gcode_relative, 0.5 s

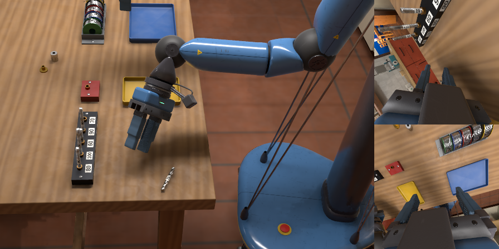R 630 4 191, 0 0 -100, 0 -100 0, 94. L 548 398 51, 25 68 -69, -59 -46 -66, 32. Camera 420 1193 925, 2 -71 -71, -99 -8 6

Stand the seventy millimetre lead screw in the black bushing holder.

T2 G91 G1 X-55.7 Y24.5 Z4.8 A15.4 B34.2 C-20.1 S32.3
